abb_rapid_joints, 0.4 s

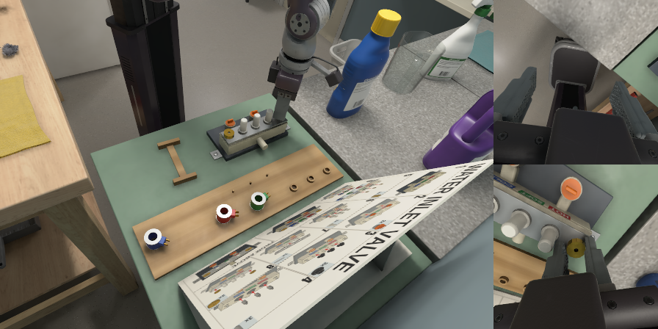R joints 1 39 33 90 0 19 167, 441 -193 73, -1 0 -100, -21 98 0, 24. L joints -22 25 24 101 0 30 22, 411 49 186, 0 0 -100, 0 -100 0, 94. Torso joints 841. Base. Camera 580 -714 536, -22 57 -79, 87 49 11
T_ROB_R: MoveAbsJ [0.5,39.1,32.8,89.6,0.1,18.7,167.0], vmax, fine, tool0;
T_ROB_R: g_MoveTo 24.2;
T_ROB_L: MoveAbsJ [-21.7,24.9,24.1,100.7,-0.1,30.3,21.8], vmax, fine, tool0;
T_ROB_L: g_MoveTo 94.0;
Set_torso [840.7];
Set_base [0.0,0.0,0.0];

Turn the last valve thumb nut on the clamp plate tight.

T_ROB_R: MoveAbsJ [0.4,39.1,32.8,89.6,0.1,18.8,160.7], vmax, fine, tool0;
T_ROB_R: g_MoveTo 37.4;
